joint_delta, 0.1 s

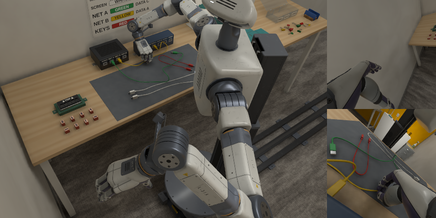R joints 59 79 -94 71 -58 84 36, 329 -545 13, 0 0 -100, -57 82 0, 0, tips 16 42 122, 23 55 124, 6 55 123, -10 40 63, -21 39 57. L joints -4 81 50 112 87 -101 16, 397 482 429, 0 0 -100, -100 0 0, 96, tips 15 12 123, 21 -106 124, 4 -106 125, -13 -107 122, -28 -104 102. Torso joints 713. Base. Camera 344 806 1097, -7 -66 -75, -100 5 4

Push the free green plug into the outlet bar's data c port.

R495513502561495473539500t501511495i499493498m500496498r500500498l501501497 L500501500500500501500500 B500500500
